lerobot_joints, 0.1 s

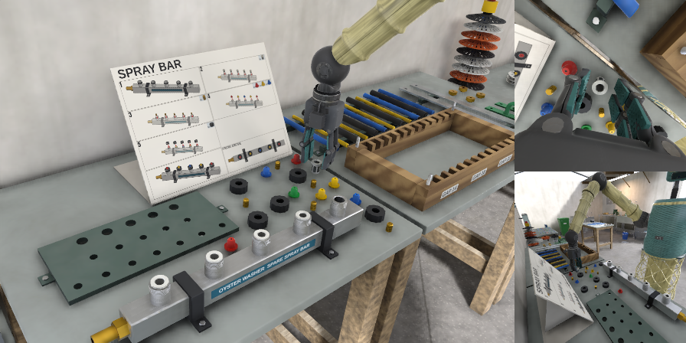R joints 133 24 6 96 -32 -42 92, 776 -377 48, -1 0 -100, -99 -16 1, 44. Torso joints 634. Base. Camera 273 530 613, 52 -68 -52, -77 -63 6
{"j1.pos": 133.2, "j2.pos": 23.9, "j3.pos": 6.1, "j4.pos": 95.7, "j5.pos": -32.1, "j6.pos": -41.6, "j7.pos": 92.4, "grip.pos": 39, "t1.pos": 634.0, "forward.pos": 0.0, "left.pos": 0.0, "turn_left.pos": 0.0}

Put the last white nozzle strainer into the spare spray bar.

{"j1.pos": 132.7, "j2.pos": 23.8, "j3.pos": 6.0, "j4.pos": 95.7, "j5.pos": -32.1, "j6.pos": -40.9, "j7.pos": 92.4, "grip.pos": 39, "t1.pos": 634.0, "forward.pos": 0.0, "left.pos": 0.0, "turn_left.pos": 0.0}
